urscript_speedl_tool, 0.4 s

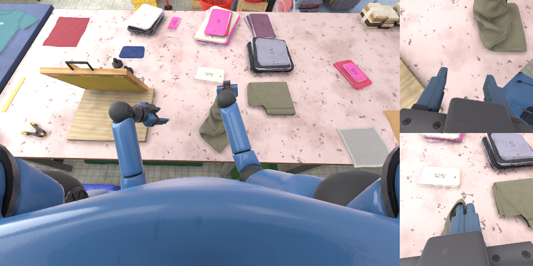R 145 679 571, 17 56 81, 98 -22 -5, 3. L -180 662 384, 39 82 42, 60 12 -79, 60. Base. Head 0 66. Camera 984, 0 91 41, 100 0 0

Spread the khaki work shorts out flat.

speedl(in_tool([-0.076, -0.017, 0.163, 0.02, -0.11, 0.02]), a=5) # right
rq_move(251) # right
speedl(in_tool([0.000, 0.000, 0.000, 0.00, 0.00, 0.00]), a=5) # left
rq_move(93) # left
set_base([0.000, 0.000, 0.000])
set_head([0.00, 0.00])
